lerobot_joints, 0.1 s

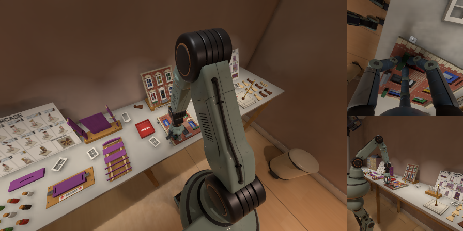R joints 5 33 129 1 15 -3, 363 -32 44, -2 0 -100, 100 -5 -2, 16, tips 0 -17 147, 11 7 146, -15 9 145. Torso joints 318. Base. Camera 35 173 745, 55 -31 -78, -49 -87 0
{"j1.pos": 4.8, "j2.pos": 33.0, "j3.pos": 128.8, "j4.pos": 0.8, "j5.pos": 15.2, "j6.pos": -2.9, "grip.pos": 11, "thumb_x.pos": 0.0, "thumb_y.pos": -17.3, "thumb_z.pos": 146.6, "index_x.pos": 10.6, "index_y.pos": 7.0, "index_z.pos": 145.8, "middle_x.pos": -15.0, "middle_y.pos": 8.6, "middle_z.pos": 145.4, "t1.pos": 318.1, "forward.pos": 0.0, "left.pos": 0.0, "turn_left.pos": 0.0}

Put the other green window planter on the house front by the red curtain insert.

{"j1.pos": 3.7, "j2.pos": 34.6, "j3.pos": 126.3, "j4.pos": -4.2, "j5.pos": 18.6, "j6.pos": 2.8, "grip.pos": 0, "thumb_x.pos": 0.0, "thumb_y.pos": -11.1, "thumb_z.pos": 144.0, "index_x.pos": 9.4, "index_y.pos": 1.8, "index_z.pos": 144.4, "middle_x.pos": -16.0, "middle_y.pos": 6.2, "middle_z.pos": 145.4, "t1.pos": 318.2, "forward.pos": 0.1, "left.pos": -0.2, "turn_left.pos": 0.0}
